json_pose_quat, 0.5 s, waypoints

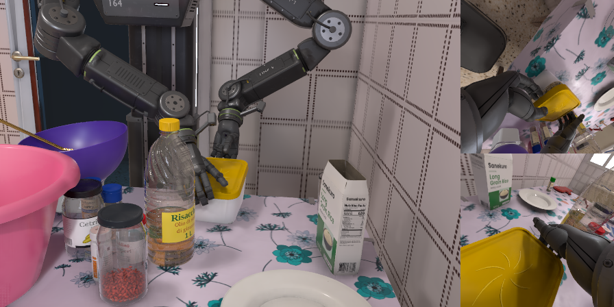R 417 220 835, -8 35 -93, 98 22 0, 0, tips 54 80 67, 19 68 88, 5 70 93, -11 66 88, -27 58 76. L 271 242 877, 99 -9 -10, 10 -1 100, 21, tips 13 -22 104, 20 -56 105, 5 -57 105, -8 -34 56, -18 -32 50. Camera 1246 327 1194, -95 -7 -30, -9 100 3
{"right": {"position": [0.417, 0.220, 0.835], "rotation": [0.142, -0.615, -0.767, -0.115], "gripper": 0.000, "thumb": [0.054, 0.080, 0.067], "index": [0.019, 0.068, 0.088], "middle": [0.005, 0.070, 0.093], "ring": [-0.011, 0.066, 0.088], "little": [-0.027, 0.058, 0.076]}, "left": {"position": [0.271, 0.242, 0.877], "rotation": [0.497, 0.547, 0.499, 0.452], "gripper": 0.021, "thumb": [0.013, -0.022, 0.104], "index": [0.020, -0.056, 0.105], "middle": [0.005, -0.057, 0.105], "ring": [-0.008, -0.034, 0.056], "little": [-0.018, -0.032, 0.050]}}

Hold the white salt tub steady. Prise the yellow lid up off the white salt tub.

{"right": {"position": [0.416, 0.220, 0.835], "thumb": [0.054, 0.081, 0.067], "index": [0.019, 0.067, 0.087], "little": [-0.027, 0.057, 0.076]}, "left": {"position": [0.275, 0.241, 0.883], "rotation": [0.490, 0.553, 0.502, 0.449], "gripper": 0.022, "middle": [0.005, -0.057, 0.106], "ring": [-0.009, -0.034, 0.056], "little": [-0.017, -0.032, 0.051]}}
